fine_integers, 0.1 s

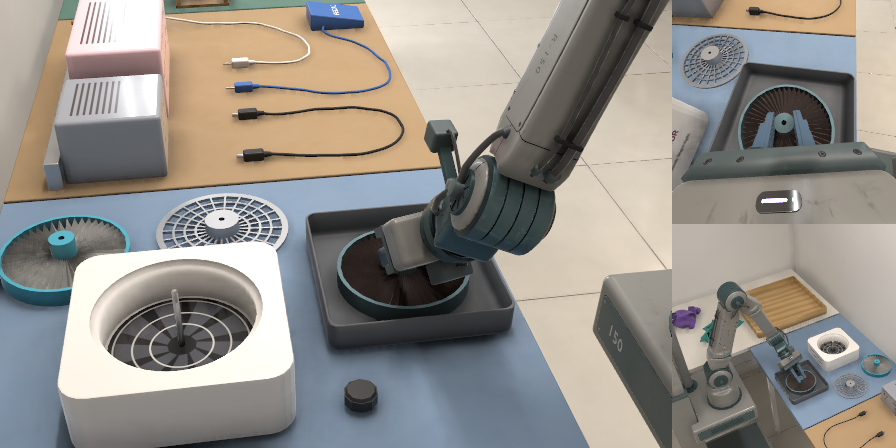R 404 -129 840, 20 -68 -70, -96 -27 -1, 25. Camera 581 591 1392, -12 -81 -57, -99 14 0
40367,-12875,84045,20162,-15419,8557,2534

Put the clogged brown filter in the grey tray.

40273,-12863,83456,20302,-15518,8374,5635
